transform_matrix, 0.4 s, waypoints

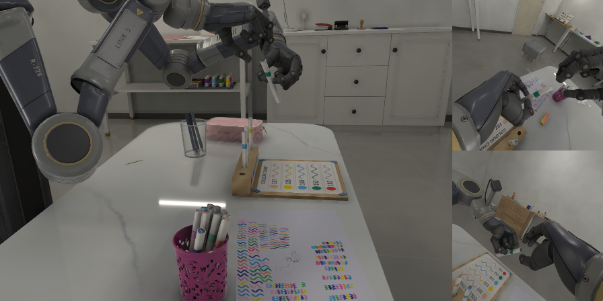R 480 49 340, 43 40 -81, 78 28 56, 26, tips 15 26 124, 24 67 126, 6 67 125, -10 40 66, -22 39 59. L 511 91 263, -40 -74 -55, -90 42 10, 1, tips 16 -34 106, 18 -55 109, 6 -45 64, -11 -43 57, -22 -41 51. Base. Camera 550 -766 404, -16 93 -33, 99 15 -3
right matrix: -0.447 0.784 0.430 0.480 0.873 0.276 0.403 0.049 0.197 0.555 -0.808 0.340; gripper: 0.026; thumb: 0.015 0.026 0.124; index: 0.024 0.067 0.126; middle: 0.006 0.067 0.125; ring: -0.010 0.040 0.066; little: -0.022 0.039 0.059
left matrix: -0.157 -0.903 -0.400 0.511 -0.533 0.418 -0.736 0.091 0.832 0.098 -0.546 0.263; gripper: 0.001; thumb: 0.016 -0.034 0.106; index: 0.018 -0.055 0.109; middle: 0.006 -0.045 0.064; ring: -0.011 -0.043 0.057; little: -0.022 -0.041 0.051
base: 0.000 0.000 0.000

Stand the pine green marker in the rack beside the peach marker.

right matrix: -0.421 0.891 0.171 0.495 0.747 0.234 0.622 0.040 0.514 0.390 -0.764 0.337; thumb: 0.015 0.026 0.125; middle: 0.006 0.067 0.126; ring: -0.010 0.041 0.066; little: -0.021 0.039 0.059
left matrix: -0.156 -0.903 -0.400 0.511 -0.532 0.418 -0.736 0.090 0.832 0.098 -0.546 0.263; gripper: 0.000; thumb: 0.016 -0.039 0.104; index: 0.020 -0.050 0.106; little: -0.021 -0.041 0.052
